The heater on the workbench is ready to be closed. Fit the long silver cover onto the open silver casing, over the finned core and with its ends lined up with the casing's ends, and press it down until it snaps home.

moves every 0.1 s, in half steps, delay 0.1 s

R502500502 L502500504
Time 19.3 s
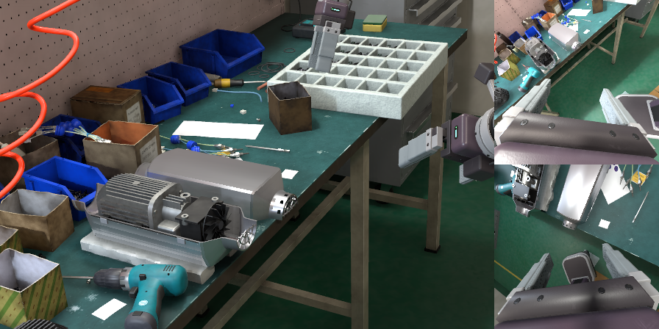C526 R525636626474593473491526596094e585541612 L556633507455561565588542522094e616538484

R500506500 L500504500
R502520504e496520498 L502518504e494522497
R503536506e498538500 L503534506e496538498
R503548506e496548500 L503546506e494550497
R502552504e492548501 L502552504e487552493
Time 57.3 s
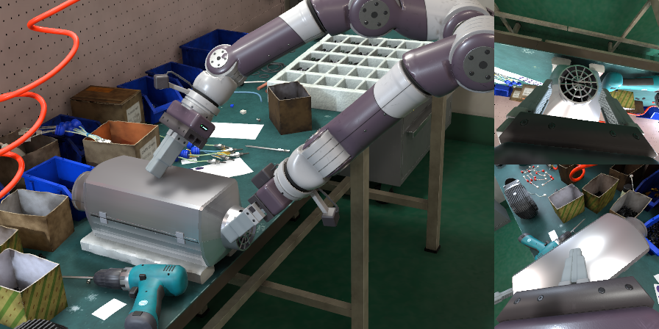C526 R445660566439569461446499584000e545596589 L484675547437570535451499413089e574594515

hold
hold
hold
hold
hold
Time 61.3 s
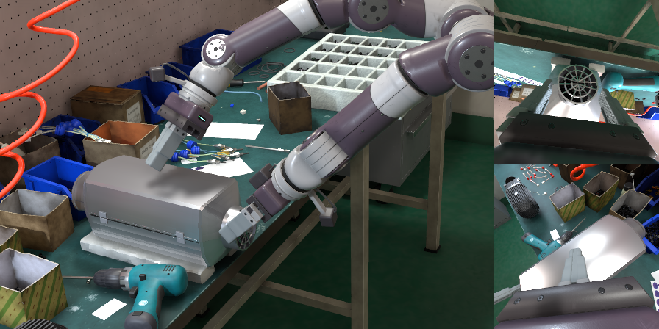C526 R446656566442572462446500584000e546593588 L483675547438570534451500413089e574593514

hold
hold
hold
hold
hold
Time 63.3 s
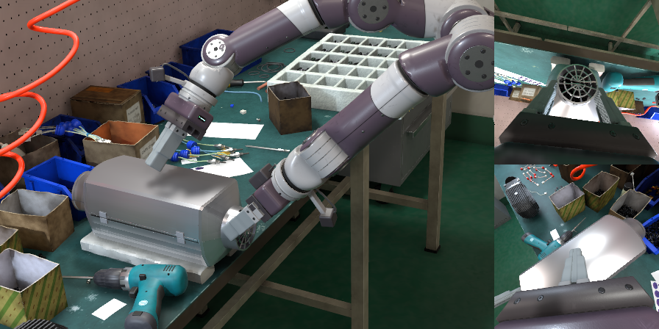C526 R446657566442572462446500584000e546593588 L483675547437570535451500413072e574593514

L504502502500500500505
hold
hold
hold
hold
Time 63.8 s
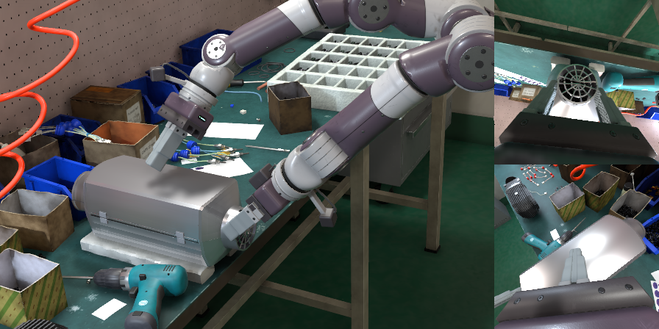C526 R446656566442572462446500584000e546593588 L483675547437570535451500413072e574593514

hold
hold
L506500501
hold
L504498502
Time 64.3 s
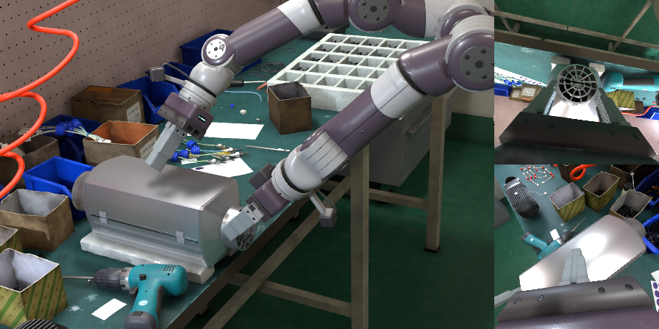C526 R446657566442572462446500584000e546593588 L483675547437570535451500413072e574593514

hold
hold
L504496502500500500500
hold
hold
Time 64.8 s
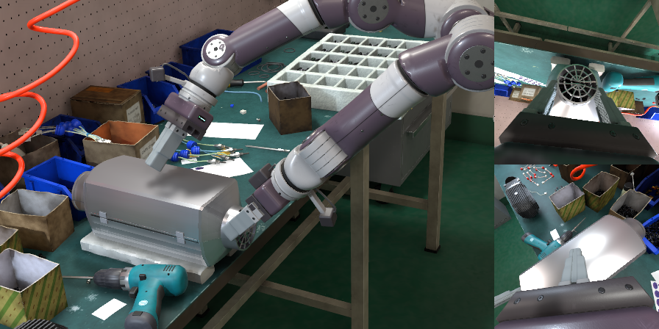C526 R446657566442572462446500584000e546593588 L483675547438570535451500413072e574593514

hold
hold
L504494502500500500500
L504492502
hold
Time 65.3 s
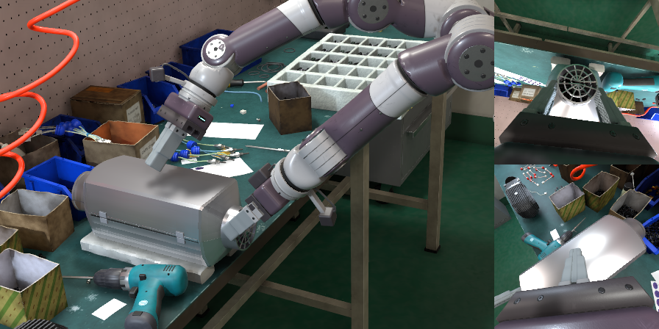C526 R446657566442572462446500584000e546593588 L483675547438571535451500413072e574593514

hold
hold
hold
hold
hold
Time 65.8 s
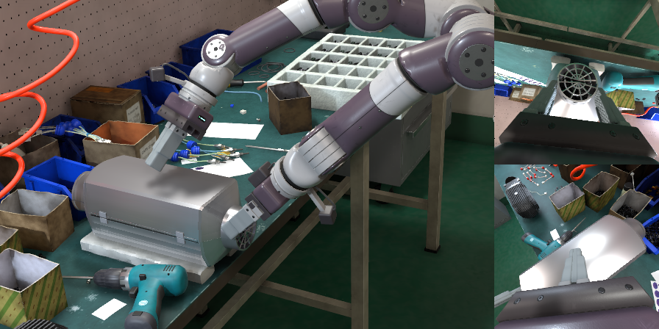C526 R446657566442572462446500584000e546593588 L483674547438571535451500413071e574592514

hold
hold
hold
hold
hold
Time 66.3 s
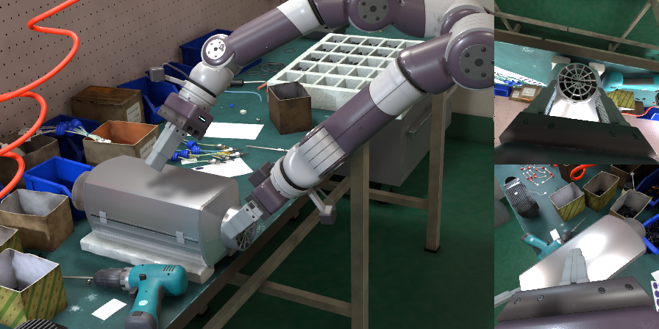C526 R446657566442572462446500584000e546593588 L483674547438571535451500413071e574592514

hold
hold
hold
R504490504500500500530 L504500502500500500523
R504478504500500500540 L506500501
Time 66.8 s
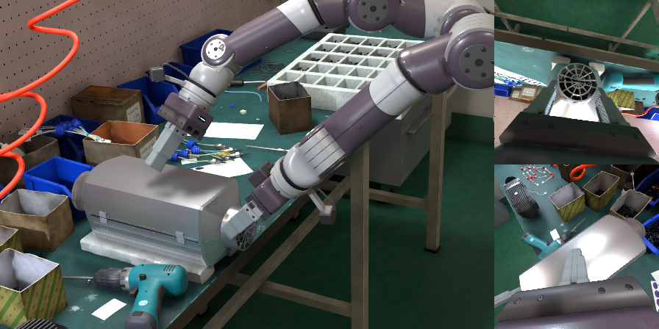C526 R446657566442572462446500584000e546593588 L483674547438571535451500413071e574592514

R507468507500500500540 L514496498
R514462514500500500540 L519486494
R531454525500500500538 L529476489
R550450530 L538466483
R566458532 L552458478
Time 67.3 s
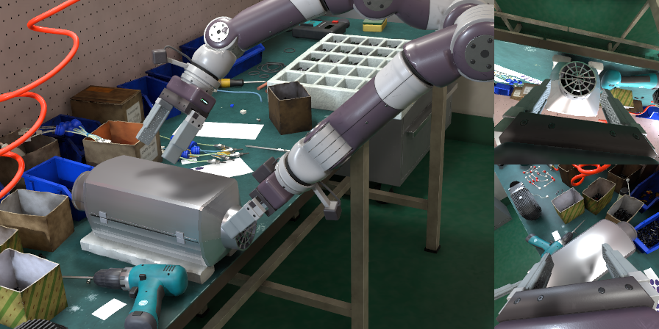C526 R448648569442572462446500584094e550586590 L485671546438571535451500413094e576588513

R576470531 L561454471
R580480533e523470505 L565452468e538438477
R578484531e548452510 L563456470
R563490525500500500500 L552470478
R542494517 L535482486
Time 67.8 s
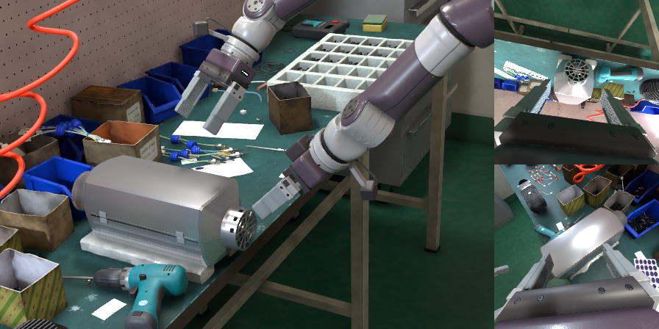C526 R467640577441572462446500584094e565569593 L500658538438570535451500413094e587571508

R521500510 L519496494
hold
hold
hold
hold
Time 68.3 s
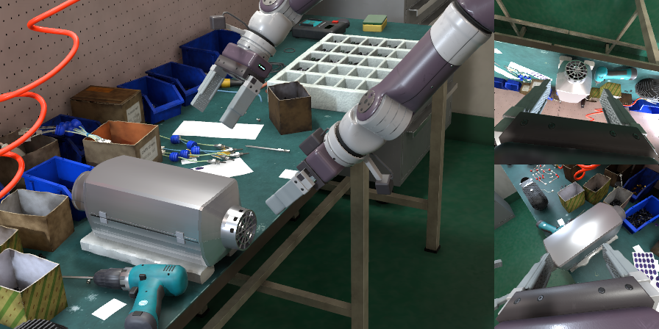C526 R473639579441572462446500584094e569565594 L504655536438571535451500413094e591567507

hold
L502500504
hold
L502500504
hold
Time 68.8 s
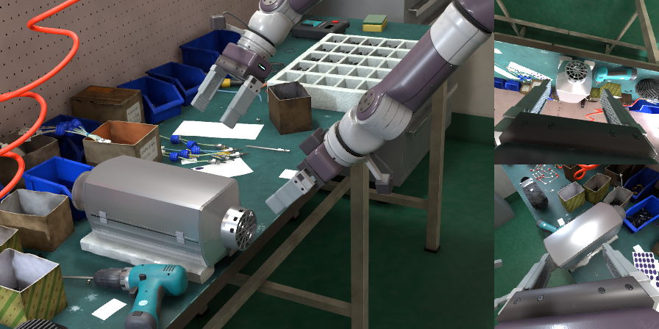C526 R473639578442572462446500584094e569565594 L504655536438571535451500413094e591567507

hold
hold
hold
hold
hold
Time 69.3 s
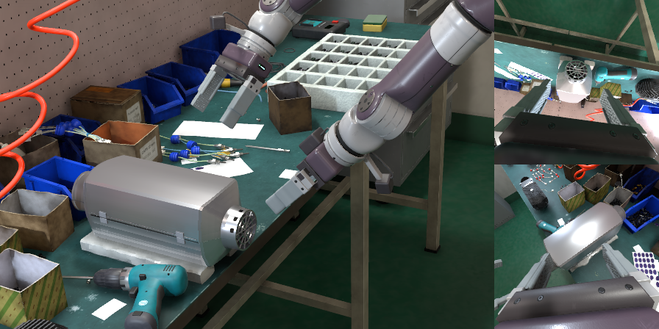C526 R473639578442572462446500584094e569565594 L504655536438571535451500413094e591567507

hold
hold
hold
hold
hold
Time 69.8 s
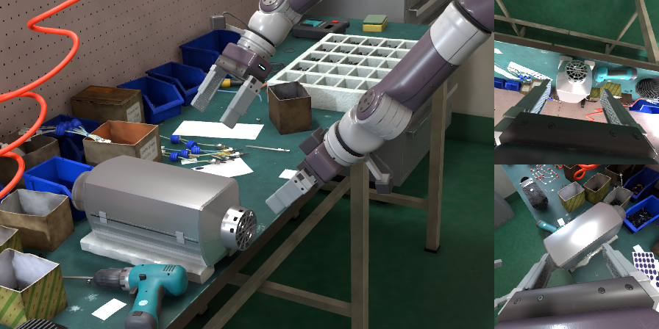C526 R473639579442572462446500584094e569565594 L504655536438571535451500413094e591567507

hold
hold
hold
hold
hold
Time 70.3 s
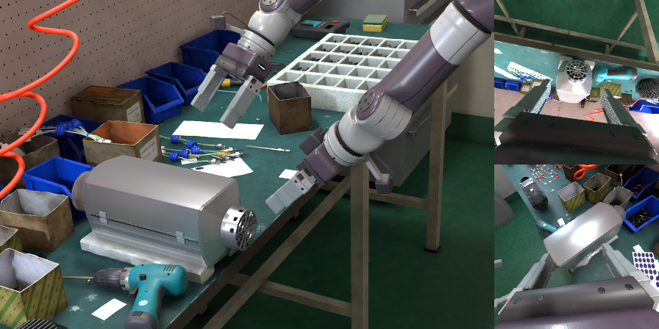C526 R473639579442572462446500584094e569565594 L504655536438571535451500413094e591567507

hold
hold
hold
hold
hold
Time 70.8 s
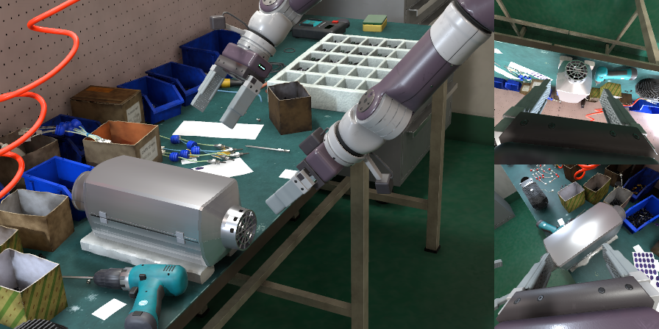C526 R473639579442572462446500584094e569565594 L504655536438571535451500413094e591567507

hold
hold
hold
hold
hold
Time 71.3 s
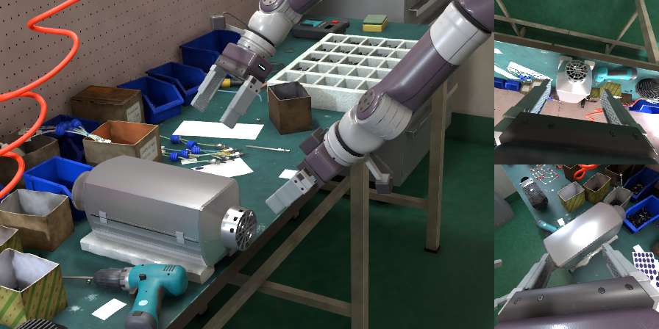C526 R473639579442572462446500584094e569565594 L504655536438571535451500413094e591567507

done
